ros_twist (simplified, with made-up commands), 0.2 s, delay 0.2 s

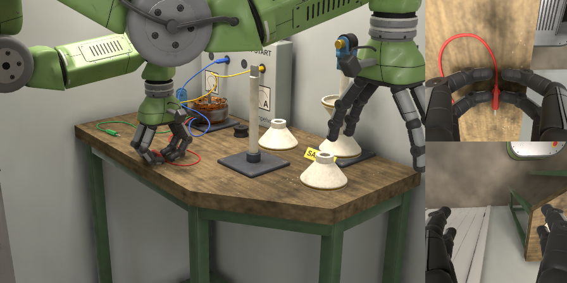R 404 -335 174, 0 0 -100, 0 100 0, 126, tips 18 -74 147, 18 74 147, -18 74 147, -18 -74 147. L 355 182 -2, 0 1 -100, -100 4 0, 11, tips 18 14 131, 18 -13 131, -18 -13 131, -18 13 131. Base. Camera -228 -788 451, 56 76 -34, 80 -60 -1

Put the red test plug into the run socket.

right_twist: {linear: {x: 0.000, y: 0.000, z: 0.000}, angular: {x: 0.00, y: 0.00, z: 0.00}}
right_gripper: {position: 0.126}
right_thumb: {thumb_x: 0.000, thumb_y: 0.000, thumb_z: 0.000}
right_index: {index_x: 0.000, index_y: 0.000, index_z: 0.000}
right_middle: {middle_x: 0.000, middle_y: 0.000, middle_z: 0.000}
right_ring: {ring_x: 0.000, ring_y: 0.000, ring_z: 0.000}
left_twist: {linear: {x: 0.000, y: 0.000, z: 0.000}, angular: {x: 0.00, y: 0.00, z: 0.00}}
left_gripper: {position: 0.000}
left_thumb: {thumb_x: 0.000, thumb_y: -0.005, thumb_z: 0.000}
left_index: {index_x: 0.000, index_y: 0.015, index_z: -0.001}
left_middle: {middle_x: 0.000, middle_y: -0.002, middle_z: 0.005}
left_ring: {ring_x: 0.000, ring_y: 0.002, ring_z: 0.005}
cmd_vel: {linear: {x: 0.000, y: 0.000}, angular: {z: 0.00}}
